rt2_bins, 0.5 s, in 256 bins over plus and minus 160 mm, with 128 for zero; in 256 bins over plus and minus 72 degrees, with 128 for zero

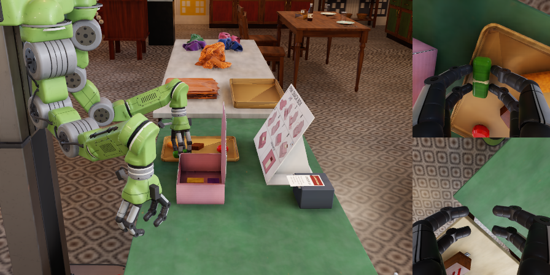R 366 -502 160, 0 0 -100, 64 76 0, 34, tips 18 -25 131, 18 25 130, -18 25 131, -18 -25 131. L 421 232 33, 7 -19 -98, -36 91 -20, 28, tips 19 22 146, 18 -22 146, -18 -22 146, -18 21 146. Base. Camera 515 -1437 797, 0 92 -39, 100 0 1

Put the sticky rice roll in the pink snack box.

0 128 128 128 128 128 128 187 128 128 128 128 128 128 128 128 128 128 128 128 176 111 190 130 129 109 206 128 128 128 128 128 128 128 128 128 128 128 128 128 128 128
